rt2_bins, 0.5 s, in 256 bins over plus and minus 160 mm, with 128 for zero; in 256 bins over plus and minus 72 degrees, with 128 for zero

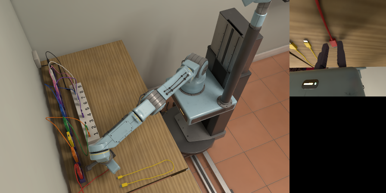R 673 308 23, -18 -5 -98, 33 -94 -1, 24. Base. Camera 727 872 1303, -23 -55 -80, -93 38 0

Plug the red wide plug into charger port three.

0 126 130 122 128 128 127 251 128 128 128
